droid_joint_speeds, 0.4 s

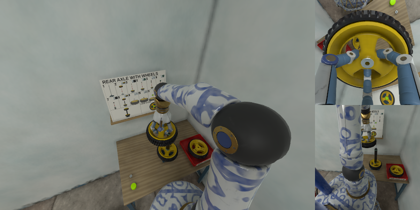R joints 3 8 24 108 -4 66 -29, 423 129 1071, 0 -1 -100, 62 79 -1, 38, tips 0 -26 146, 23 14 146, -24 14 146. Torso joints 536. Base. Camera 26 152 1572, 78 0 -63, 0 -100 0

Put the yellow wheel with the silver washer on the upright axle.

[0.10, 0.22, -0.10, -0.58, -0.06, 0.37, -0.22, 0.84, 0.000, 0.000, 0.000, 0.000, 0.000, 0.000, 0.000, 0.000, 0.000, 0.000, 0.000, 0.000, 0.000]
